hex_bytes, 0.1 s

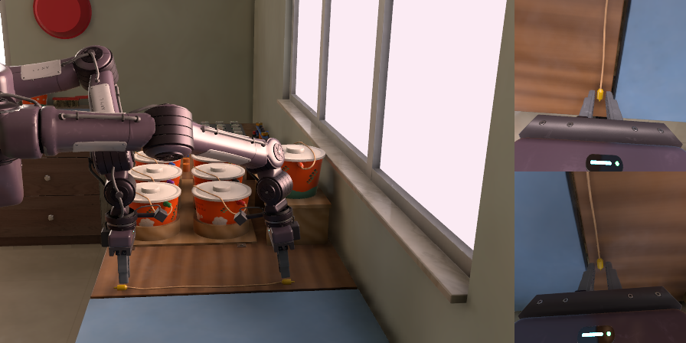R 75 606 1256, 14 99 1, -11 0 99, 20. L -294 607 1214, 0 100 0, 10 0 -99, 20. Base. Camera 644, 1 28 96, 100 -2 0

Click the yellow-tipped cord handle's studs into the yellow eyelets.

80A7FD857800800800D258017FF857800800800D25800800800
